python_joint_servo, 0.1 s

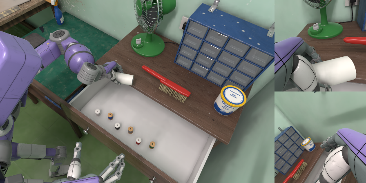R joints 102 63 -10 134 -98 86 -68, 432 -171 484, 38 83 -40, 90 -43 -3, 96, tips 15 -12 123, 21 106 124, 4 106 125, -13 107 122. L joints 118 55 -76 126 -136 115 -46, 537 258 242, 46 -5 -88, -31 -94 -11, 45, tips 16 -16 124, 21 -76 125, 4 -75 125, -13 -75 122. Torso joints 353. Camera 470 -320 982, 16 54 -83, 98 -18 7
right.servo_j([1.777, 1.105, -0.175, 2.330, -1.706, 1.500, -1.179])
right.gripper.move(0.096)
right.move_thumb(0.015, -0.012, 0.123)
right.move_index(0.021, 0.106, 0.124)
right.move_middle(0.004, 0.106, 0.125)
right.move_ring(-0.013, 0.107, 0.122)
left.servo_j([2.059, 0.958, -1.321, 2.192, -2.374, 2.012, -0.809])
left.gripper.move(0.045)
left.move_thumb(0.016, -0.016, 0.124)
left.move_index(0.021, -0.076, 0.125)
left.move_middle(0.004, -0.075, 0.125)
left.move_ring(-0.013, -0.075, 0.122)
torso.move(0.353)

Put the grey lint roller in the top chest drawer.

right.servo_j([1.790, 1.102, -0.180, 2.327, -1.705, 1.505, -1.177])
left.servo_j([2.125, 0.913, -1.524, 2.206, -2.335, 1.942, -0.615])
left.gripper.move(0.030)
left.move_thumb(0.017, -0.045, 0.117)
left.move_index(0.020, -0.059, 0.122)
left.move_middle(0.004, -0.067, 0.123)
left.move_ring(-0.012, -0.072, 0.121)
torso.move(0.352)
